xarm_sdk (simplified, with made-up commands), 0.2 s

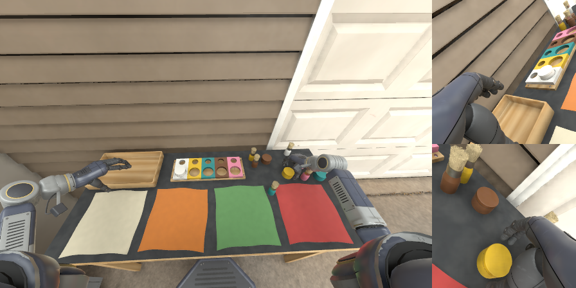R 518 -400 44, 0 -1 -100, 99 14 0, 70, tips 15 4 125, 24 89 126, 6 89 125, -10 40 66, -21 39 60. L 442 386 153, 32 -27 -91, -69 58 -42, 96, tips 15 12 123, 21 -106 124, 4 -106 125, -13 -107 122, -28 -104 102. Base. Camera 113 -3 673, 70 -3 -72, -4 -100 0
right.set_servo_cartesian([518.0, -400.5, 44.0, -180.0, 0.4, 98.0])
right.set_gripper_position(617)
right.move_thumb(14.7, 4.4, 124.6)
right.move_index(23.7, 88.7, 125.8)
right.move_middle(5.9, 89.4, 125.5)
right.move_ring(-10.1, 40.2, 65.9)
right.move_little(-21.5, 39.3, 59.9)
left.set_servo_cartesian([441.6, 385.9, 152.6, -155.1, 0.1, -129.9])
left.set_gripper_position(850)
left.move_thumb(15.0, 12.0, 123.1)
left.move_index(21.1, -105.7, 124.2)
left.move_middle(4.0, -106.2, 125.3)
left.move_ring(-12.5, -106.9, 121.5)
left.move_little(-28.1, -104.4, 102.2)
base.move(0.0, 0.0, 0.0)

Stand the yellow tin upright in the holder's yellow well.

right.set_servo_cartesian([517.9, -400.5, 37.4, -180.1, 0.5, 98.0])
right.set_gripper_position(621)
right.move_thumb(14.7, 4.2, 124.6)
right.move_index(23.7, 88.9, 125.8)
right.move_middle(5.9, 88.8, 125.5)
right.move_ring(-10.1, 40.2, 65.4)
right.move_little(-21.3, 39.4, 60.0)
left.set_servo_cartesian([441.6, 386.1, 153.1, -155.0, 0.1, -129.9])
base.move(-0.2, 0.0, 0.0)
